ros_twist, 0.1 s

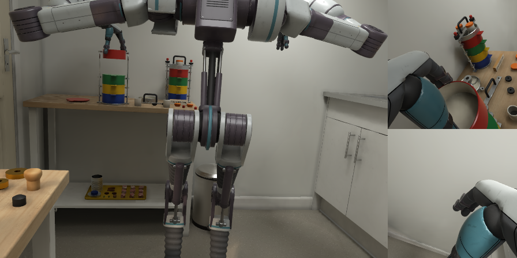R 650 -428 1158, 0 0 -100, 100 0 0, 119, tips 21 -14 152, 30 130 154, 6 130 155. L 548 490 1070, 7 -12 -99, -86 50 -12, 115, tips 21 11 153, 30 -125 155, 6 -126 155. Base. Camera -1186 60 1023, 98 -1 -20, 0 -100 7

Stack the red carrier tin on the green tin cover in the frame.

right_twist: {linear: {x: 0.000, y: 0.000, z: 0.000}, angular: {x: 0.00, y: 0.00, z: 0.00}}
right_gripper: {position: 0.119}
right_thumb: {thumb_x: 0.000, thumb_y: 0.000, thumb_z: 0.000}
right_index: {index_x: 0.000, index_y: 0.000, index_z: 0.000}
right_middle: {middle_x: 0.000, middle_y: 0.000, middle_z: 0.000}
left_twist: {linear: {x: 0.001, y: -0.003, z: -0.013}, angular: {x: 0.00, y: 0.00, z: 0.00}}
left_gripper: {position: 0.100}
left_thumb: {thumb_x: 0.000, thumb_y: 0.000, thumb_z: 0.000}
left_index: {index_x: 0.000, index_y: 0.000, index_z: 0.000}
left_middle: {middle_x: 0.000, middle_y: 0.000, middle_z: 0.000}
cmd_vel: {linear: {x: 0.000, y: 0.000}, angular: {z: 0.00}}
